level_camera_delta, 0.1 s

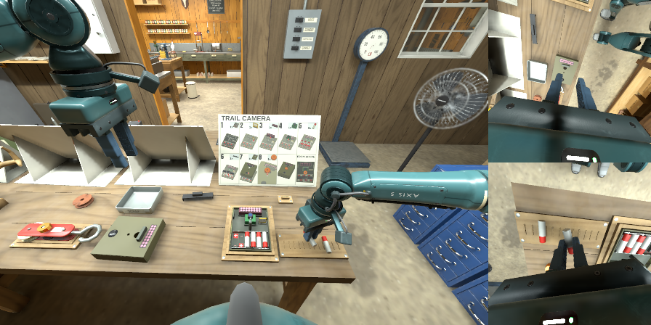R 194 474 272, -3 100 -1, -95 -4 -32, 13. L -233 194 278, -2 100 2, -2 2 -100, 28. Base. Head 0 37. Camera 1398, 0 61 80, 100 0 0

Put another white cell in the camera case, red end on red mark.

R473499501498458503493 L500500500 E501500
